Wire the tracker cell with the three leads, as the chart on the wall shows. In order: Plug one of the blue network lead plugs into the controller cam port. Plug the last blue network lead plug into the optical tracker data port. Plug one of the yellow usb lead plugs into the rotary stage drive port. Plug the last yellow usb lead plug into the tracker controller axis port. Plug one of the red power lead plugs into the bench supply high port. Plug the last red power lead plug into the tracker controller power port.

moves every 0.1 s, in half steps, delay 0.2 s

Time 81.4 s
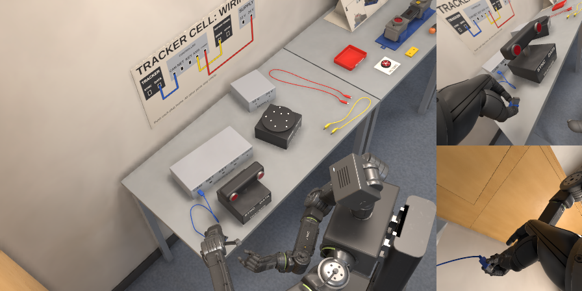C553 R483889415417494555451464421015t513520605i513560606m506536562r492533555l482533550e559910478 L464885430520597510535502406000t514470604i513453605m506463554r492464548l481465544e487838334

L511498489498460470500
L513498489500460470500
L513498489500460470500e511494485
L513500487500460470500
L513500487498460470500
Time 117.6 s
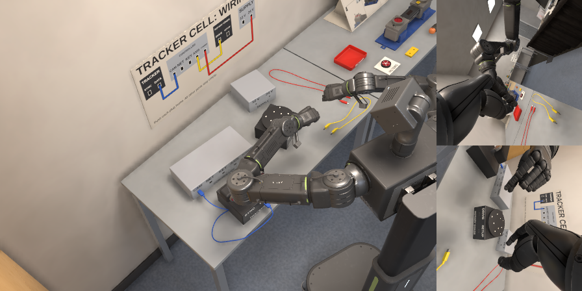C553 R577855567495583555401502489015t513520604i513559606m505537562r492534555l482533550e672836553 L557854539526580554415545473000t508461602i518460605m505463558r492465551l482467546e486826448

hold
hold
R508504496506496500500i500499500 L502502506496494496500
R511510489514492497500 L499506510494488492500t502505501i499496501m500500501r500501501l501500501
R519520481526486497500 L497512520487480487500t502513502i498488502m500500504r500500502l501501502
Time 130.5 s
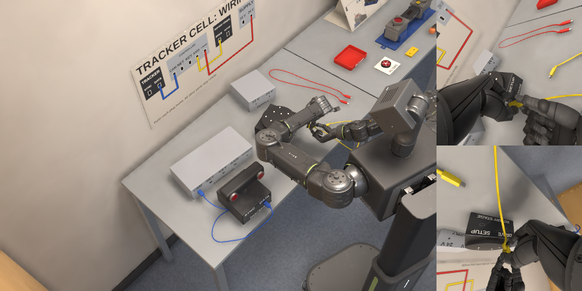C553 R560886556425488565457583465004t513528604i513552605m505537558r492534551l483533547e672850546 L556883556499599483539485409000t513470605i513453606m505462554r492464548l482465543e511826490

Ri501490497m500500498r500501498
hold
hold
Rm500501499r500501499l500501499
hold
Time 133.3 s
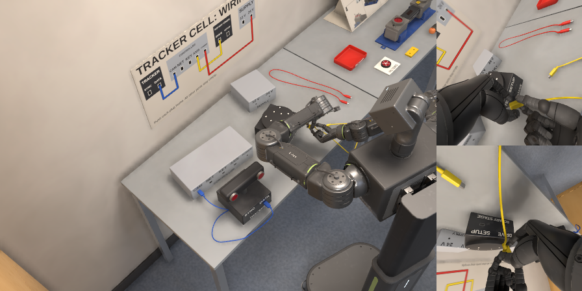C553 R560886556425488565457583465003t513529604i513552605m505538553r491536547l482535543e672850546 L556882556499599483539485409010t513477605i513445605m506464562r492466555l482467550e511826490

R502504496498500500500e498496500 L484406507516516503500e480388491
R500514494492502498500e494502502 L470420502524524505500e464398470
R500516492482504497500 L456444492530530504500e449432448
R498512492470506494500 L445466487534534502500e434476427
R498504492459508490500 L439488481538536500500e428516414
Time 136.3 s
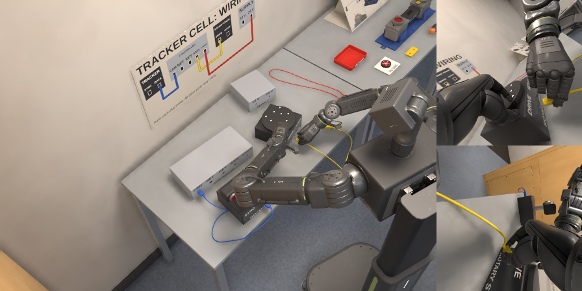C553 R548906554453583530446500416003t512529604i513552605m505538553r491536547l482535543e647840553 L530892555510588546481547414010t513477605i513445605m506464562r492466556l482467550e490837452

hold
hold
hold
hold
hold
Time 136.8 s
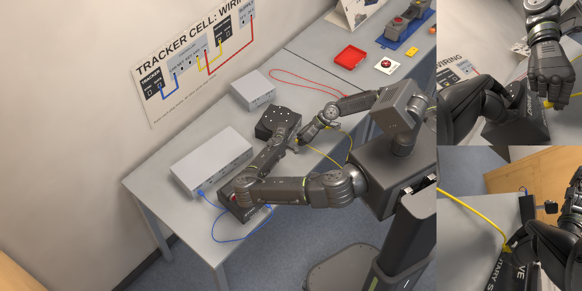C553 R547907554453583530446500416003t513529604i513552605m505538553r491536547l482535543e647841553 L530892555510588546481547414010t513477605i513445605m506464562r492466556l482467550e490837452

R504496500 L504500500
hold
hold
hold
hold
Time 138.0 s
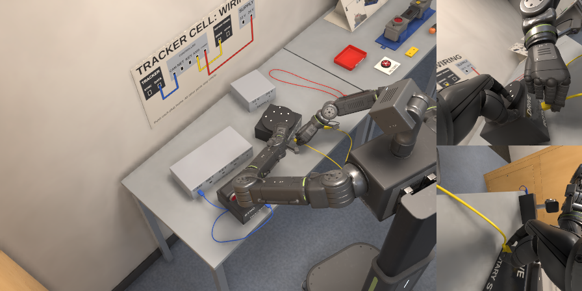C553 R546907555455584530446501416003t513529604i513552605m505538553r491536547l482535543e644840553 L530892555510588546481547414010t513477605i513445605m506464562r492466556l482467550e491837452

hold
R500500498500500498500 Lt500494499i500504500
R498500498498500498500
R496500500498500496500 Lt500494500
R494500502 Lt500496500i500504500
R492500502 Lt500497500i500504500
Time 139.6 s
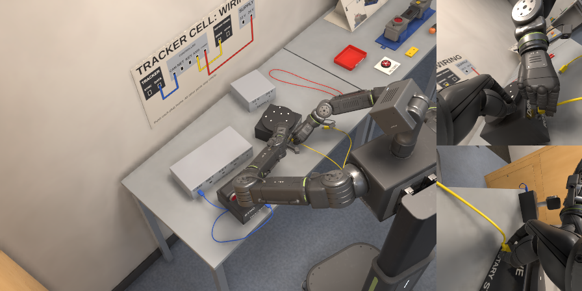C553 R543907555457586529446501416003t515529604i513552605m505538553r491536547l482535543e640841552 L531892555510588546481547414000t512465604i514458605m506464560r492466554l482467549e491837452

Li501505498
Lt501496499i501504499m500500499r500499499l500499499
Lt501495498i501505498m500500501l500499500
hold
L500500498
Lm500499500r500500499
hold
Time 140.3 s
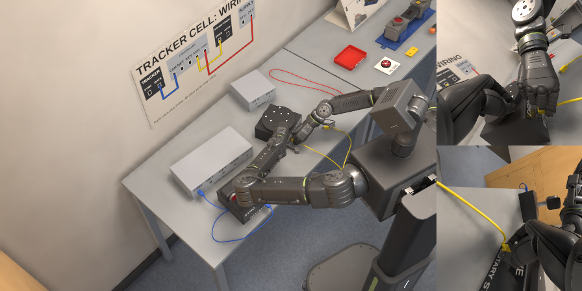C553 R543907555457586529446501416003t515529604i513552605m505538553r491536547l482535543e640841552 L531892555510588546481547414000t512464604i515456606m506463558r492466551l482466547e491837452

Lm500500499l500500499
Lt500496498
Li500504498
Rt497516494i503481493
Rt498520491i504478490 L500502498i501504499
Rt499528486i506470484 L500510498i501504499
Rt500529485i506469483 L498518498500500498500
Rt500530485 L500520498
L500518498
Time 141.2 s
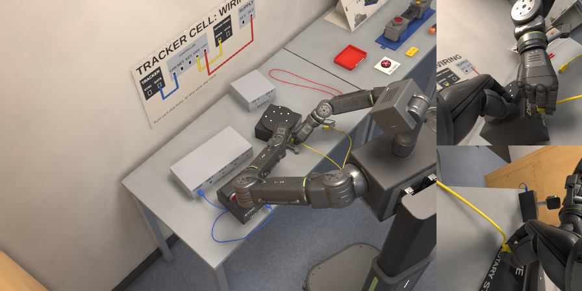C553 R543907556457586529446501416003t514529604i514552605m505538553r491536547l482535543e640841552 L531893555510588546481547414000t512464604i515456606m506463557r492466551l482466546e491838452

L500516498
L500514498
L500514500t502487494i503515493
Lt504477487i506527484m500500499
Lt505474483i509531479m500500498r500499498l500499499
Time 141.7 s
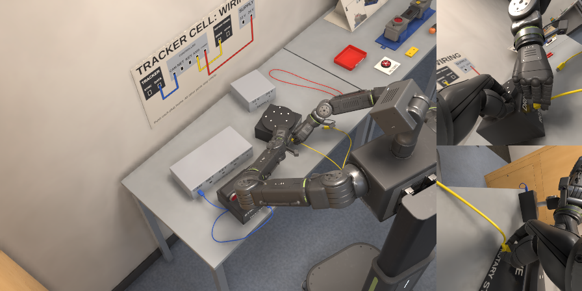C553 R543907556457586529446502416003t514529604i514551605m505538553r491536547l482535543e640841552 L530895554511588546481547414000t511462602i515455606m506463557r492466551l482466546e492840452

Lt504482489i506524486m500500497l501499498
Lt507484491i506522488
Lt508482489i505520487m500500498r500499498l500499498
Lt508481489m500500498
R494498502 L500510496t508480489i505521486r499499498
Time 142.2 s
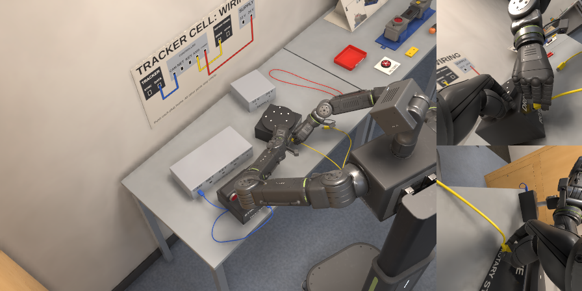C553 R543907556457586529446501416003t513529604i514551605m505538553r491536547l482535543e640841552 L530896555511588546481547414000t508454598i516465601m506463555r492465548l482465544e492841452

R492498504 Lm500500498
R490498505 L500512496i505521485
R488498505 Lt508484492i505518487m500500498l500500499
R486498507 Lt506492498i503511493m500500498r500499498
R486498509 Lt505500502i502503497m500500498l500499498
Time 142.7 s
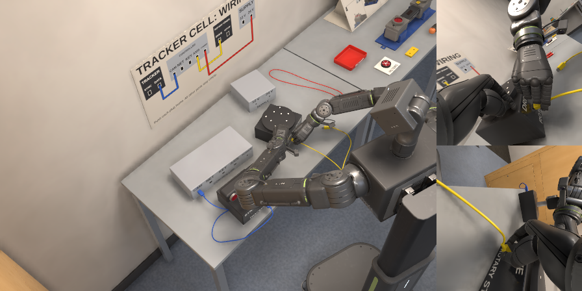C553 R543907556457586529446501416003t514529604i514551605m505538553r491536547l482535543e639841552 L531896555510588546481548414000t508452598i516466602m505461554r491464547l482465543e492841452

R484496509 Lt504507505i500494501m500500498
R484496509 Li501495501m500502500r500501501l501501501
Lm500502502r500501503l501502503
Rt501531484 Lt504504502i501497501m500503503r500501504l501502504
Lt505493497i502509496m500502503r500501504
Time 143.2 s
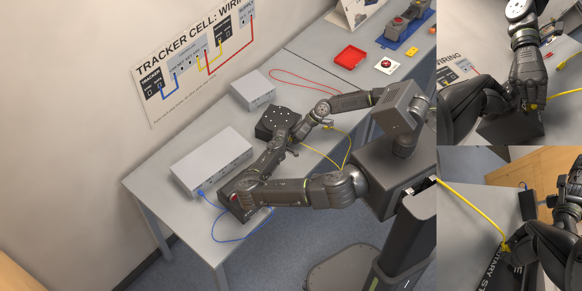C553 R541907557458586529446501416003t515529604i514551605m505538553r491536547l482535543e638841551 L530896555510588546481547414000t507456602i516463601m505461553r491464546l482465542e492841452

Lt507481489i504519489m500502502r500501502
Lt509476484i506524485m500501500r500500499l500500499
Lm500501499
Lt508479486m500501499
R496500502 Lt508481488i505520485r500499498l500499499
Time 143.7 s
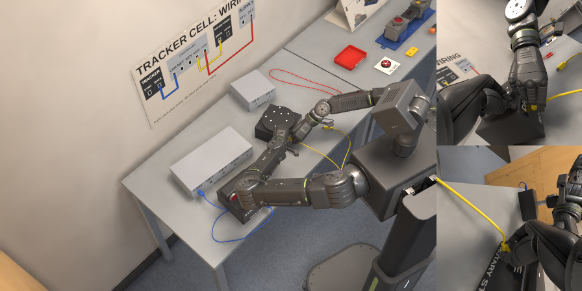C553 R541907557457586528446501416003t515529604i514551605m505538553r491536547l482535543e637841551 L531896555510588546481548414000t507452600i516466601m505461554r492465549l482466545e492841452

R500500500e502494504 Lt509481488i505520486m500501500
R504500498 Ll500499499
R508498496
Lt507488494i504514490m500500499r500499498l500499498
R506500496 Lt505496500i502506496m500499498
Lt505504504i501498499
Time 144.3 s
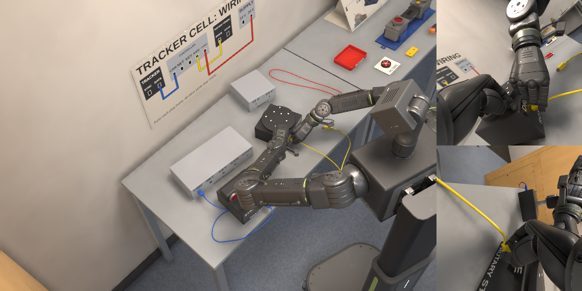C553 R542907556457586529446502416003t513529604i514551605m505538553r491536547l482535543e639840552 L531896555511588546481548414000t508451599i516468601m505461553r492464547l481465543e492841452

Lt504506504i500494501m500502499r499500500l501500500
Li501495501m500503501r500501502l501501502
Lt504503502m500503503r500501504l501502503
L502498500500500500500t505492497i502508496r500501504l501502504
Lt507481489i504518490l500501502
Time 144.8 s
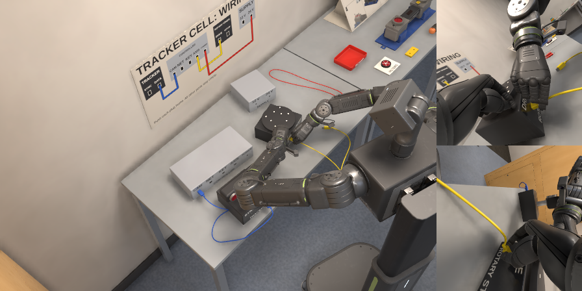C553 R542907556457586529446502416003t512529604i514551605m505538553r491536547l482535543e639840552 L530896555511588546481547414000t507456602i516464601m505460553r491464546l482464542e492841451

Lt508475484i505523486m500502501r500500499
L502500498t509477486i505519488m501502500l500499499
Lt509479486i505518487m501501500l500499498
Rt505530484 Lm500501500r500499499
L502498498m500501500r500499499
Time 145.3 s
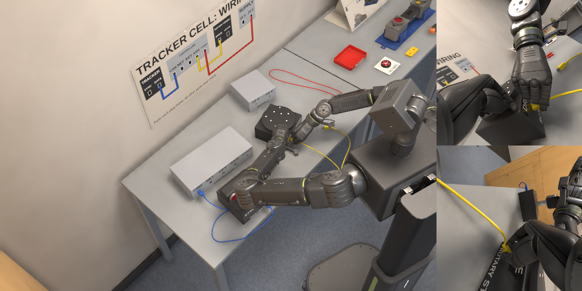C553 R542907556457586529446501416003t512529604i514551605m505538553r491536547l482535543e639840552 L530895555511588546481547414000t507452600i516469600m505461553r492464549l482466545e492841452

Lt508482488i505516488
Lt508483488
Lt507484488i505513490
Rt504526488i504474487 Lt507485488m500501500
Rt502512496i502488496 Lt506493493i504505496m500501501r500501501l500500501
Rt500499500i500501500 Lt503512502i500487505m500503504r500502503l501502502
Lt500528506i499474509m500502506r500501505l501502505
Rt500499500i500502500 Lt498530507i498470509m500502509r500501504l501501505
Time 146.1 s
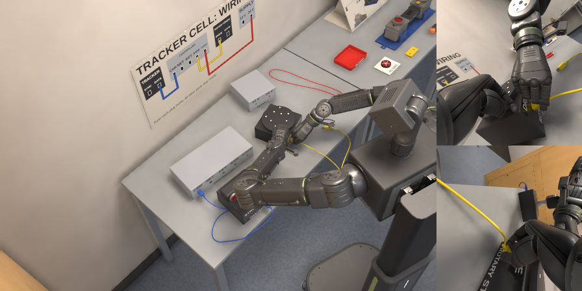C553 R542907556457586529446502416004t512529604i514552605m505538553r491536547l482535543e639840552 L530895555511588546481547414000t509450596i517473597m505461552r492464548l481465543e492840451

R502498498t500499500i500502500 Lt499523505i499473507l500500504
Rt500496500i500504500 Lt501512503i499487502r500500502
Rt500492500i499505500m500499504r500500503l500499503 Lt502510503i499497500
Rt501494500i499503500m500498506r500499504 Lt504511503i499503498r500501503l500500501
Rm500499506r500498506l501498505 Lt504503501i501512496m500499498r500501500l500500499
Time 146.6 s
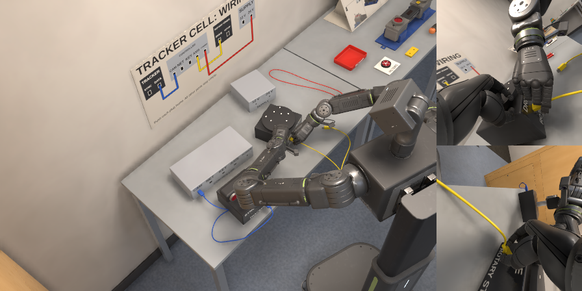C553 R542907556457586529446502416011t512523604i514557605m505538554r491536548l481535544e639840552 L530895555511588546481548414005t508471601i515443606m505464562r492465553l482467549e491840452

Rm500500505r500499503 Lt504495499i502518493m500500497r500500498l501500498
Rm500500504r500500503l501499503 Lt504492498i502518493
Rm500500502r500500502 Li501510496m500500497r500500498l501499498
R510482494m500500501 Lt500511504i497484505m500500502r500500502l500500502
R521464487l500500501 Lt500511504i497484505m500500504r500501503l500501502
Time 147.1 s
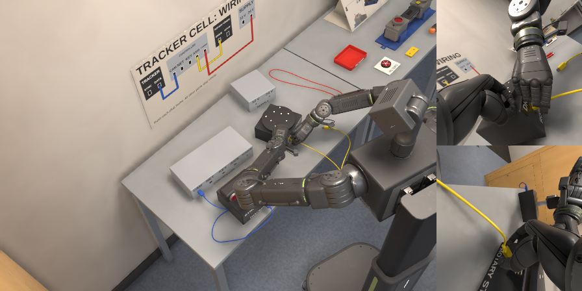C553 R542907556457586529446502416015t513520604i513558605m505536561r491535553l482533549e639840552 L530895555511588546481547414000t512467600i517460600m505464559r492466552l482467548e492840451

R537436482502500500500m500500501r500500501 Lt501511505r500500503
R553414481506500500500 Lt501512505i497496501l500500501
R570400496516500499500r500499501e572410530 L502492498t501513504
R583398518528500499500 L504480498498500502500t501515504
R590400537536500496500 L518456505494498496500t501516503
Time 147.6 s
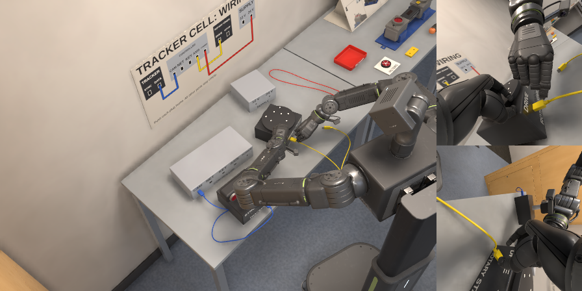C553 R549895554457584532446505416015t513520604i513558605m505536562r491534555l482532550e648830557 L530894555511588546481548414002t512469603i513445605m505464562r492466555l482467550e491840452

R593400549542502494500 L539436514490494491500t501513502
R589400556548502494500 L568434529483492481500t500503500
R585400560550504493500 L592446541475488475500t500495499
R577400560552504491500 L611462554469488474500t499493499
R571400562552506491500e563438485 L619472564463488474500t499494499e555448629
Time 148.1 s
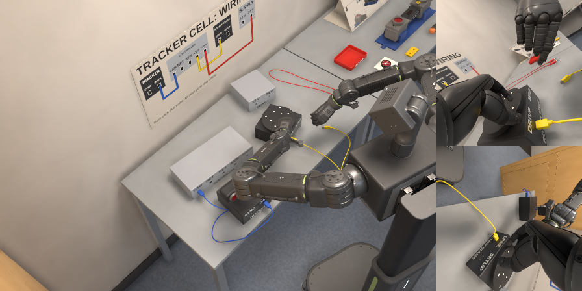C553 R567875564460573555446529421015t513520604i513558605m505536562r491534556l482532550e666812558 L539885559517590540488542410016t513483606i513444606m505464562r492466555l482467550e491831460

R563400561552508491500e553444483 L622488570459490476500e573446636
R555400559552508493500e547450482 L620506572457492482500e593446637
R549398556552510493500 L614534568457498488500e609460629
R543396550552510495500 L603560561460504496500e622476618
R538394544550512495500 L585584548468508500500e619504594
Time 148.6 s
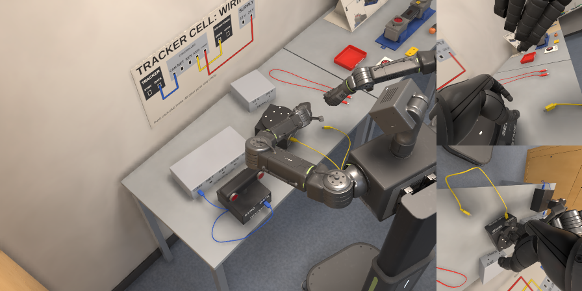C553 R579855577466551579445557439015t513520604i513558605m505536562r491534556l482532550e677802555 L563884572529594515499516401011t512477605i513444606m505464562r492466555l482467550e506822486

R534392536550514497500 L566600533478508503500e608532569
R527398527544514498500 L545596518488506503500
R521414515536512500500 L526586505
R512440505524510501500 L514558499
L504534496
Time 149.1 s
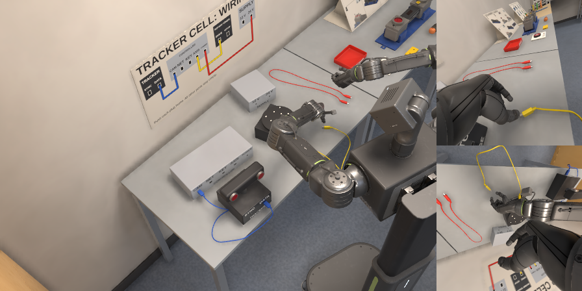C553 R586836585473527592442572462015t513520604i513558605m505536562r491534556l482532550e682796552 L576900579529596498494500400010t512477605i513444606m505464562r492466555l482467550e523824499

hold
L500504496500500500500
hold
R500498496
hold
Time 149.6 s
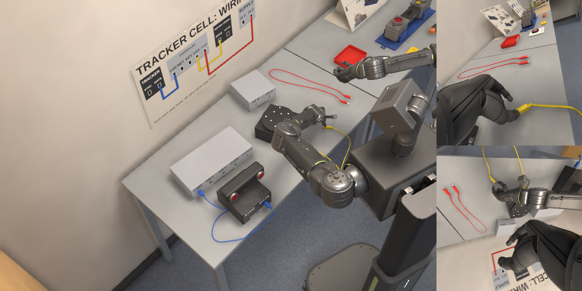C553 R587830586476519595441575470015t513520604i513558605m505536562r491534556l482532550e683795552 L577906579529596498494499400010t512477605i513444606m505464562r492466555l482467550e527830500

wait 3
R498500494 L498498494
hold
R496498494
R498498496
hold
hold
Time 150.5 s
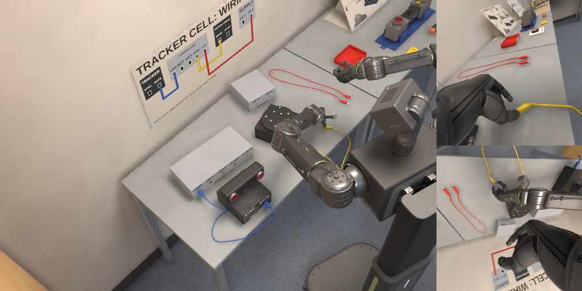C553 R587830585476519595441575470015t513520604i513558605m505536562r491534556l482532550e682795552 L576906578529596498494499400010t512477605i513444606m505464562r492466555l482467550e526829499

L504512498
L506524498
L508536498500502500500
L508538498
L508534498
L506528496
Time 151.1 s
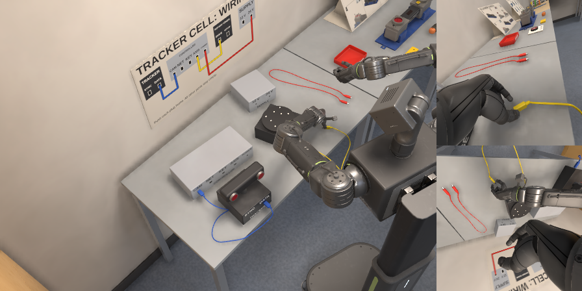C553 R587830585476519595441575470015t513520604i513558605m505536562r491534556l482532550e682795552 L577911579529596497493499400010t512477605i513444606m505464562r492466555l482467550e529833500

L504518496
hold
hold
L500500496
hold
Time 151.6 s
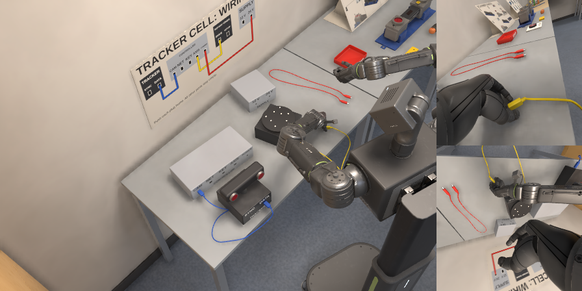C553 R587830585476519595441575470015t513520604i513558605m505536562r491534556l482532550e682795552 L578915579529596497493499400010t512477605i513445606m505464562r492466555l482467550e531836500

hold
Lt500495500i500506500
hold
L500500496500500502500t500494500i500506500
Lt500494500i501507500
Lt500494500i501506500
Lt500493499i501507499
Lt500496498i501505498
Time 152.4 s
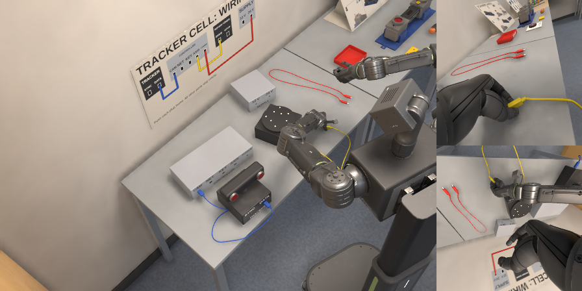C553 R587830585476519595441575470015t513520604i513558605m505536562r491534556l482532550e682795552 L578915578528596497493499400002t513472605i513452606m505464563r492466555l482467550e531836500

Lt500491497i501509497m500500499r500500499l500500499
Lt501487495i502512495m500500497r500500497l500500498
R498498496500498500500 Lt501484495i502513495l501500498
R500502492502492498500 Lt501482493i503516493m500500497l501500498
R501506488504484496500 L498496496t501482493m500500497r500500498l501500498
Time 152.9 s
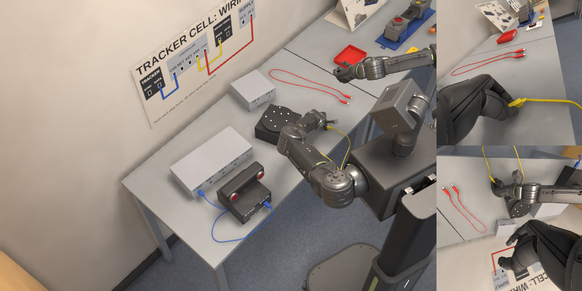C553 R587830585476519595441575470015t513520604i513558605m505536562r491534556l482532550e682795552 L578915578528596497493499400000t513471605i514454606m505464562r492466554l482467549e531836500

R505516480506474492500 L498478496i503517493r500500498
R508526470507464490500 L496454496t501485495i503515494m500500497r500500498l500500498e480466501
R512542451507456488500 L490422497t501490497i501510496r500500498l500500498e466444500
R513558431509454486500 L478398497500502502500t501492497i499510496m500500497r500500498e460428502
R508576416507460488500 L456388494500508508500t504490497i497511495r500500498l500499498e452420496
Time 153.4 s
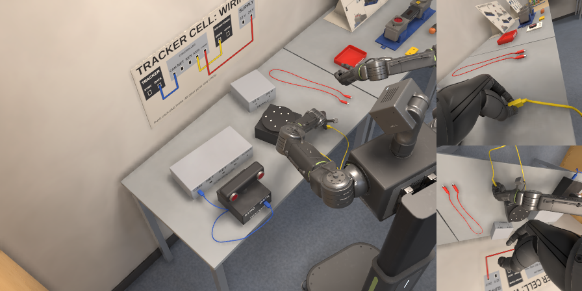C553 R587833582462518591449578464015t513520604i513558605m505536562r491534556l482532550e688797550 L578911579528596497493499400000t512469604i518454606m505464557r492466551l483467546e529832500

R497588404506472492500 L436390493499514516500t505488496i501513495r499499498e449414487
R479596399502486496500 L418400494497520526500t505485495i503514494m500499498
R457598402500500500500 L412412494494526532500t504483494i503515494l500499499
R430592413496516504500 L416426496490528537500t503482493i503517493r500499499
R406582427494528508500 L426438498486526539500i500517492
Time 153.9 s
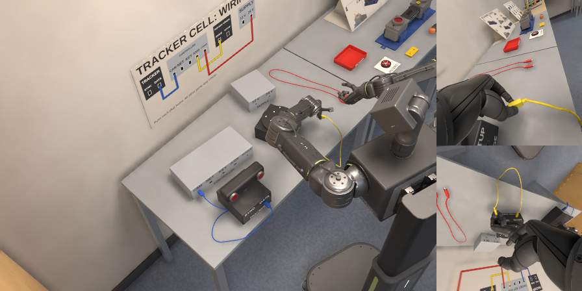C553 R587849565445517582463583458015t513520604i513558605m505536562r491534556l482532550e685805552 L567891579518598495486498401000t514470605i515454606m505463554r491465548l482466544e519816498

R383568446493536512500 L442448499482522541500r500499499
R370558461491542514500e305572518 L456456498478518541500t503483494
R365546485491542514500e320560499 L472462495474510541500
R374536506493538514500 L480462491472502539500
R405526531495526510500 L483456483472492537500
